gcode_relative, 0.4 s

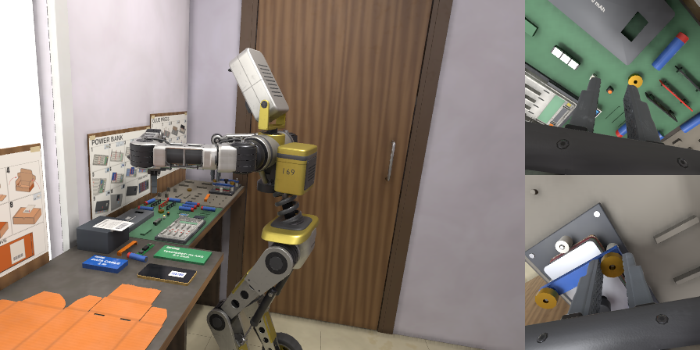R 470 -342 68, 0 0 -100, 100 -9 0, 23. L 470 139 122, 0 0 -100, 65 -76 0, 27. Base. Camera -417 1194 515, 36 -90 -23, -92 -39 7

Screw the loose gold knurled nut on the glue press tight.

T1 G91 G1 X-0.1 Y-0.1 Z0.0 A0.6 B-0.1 C-36.1 S13.2
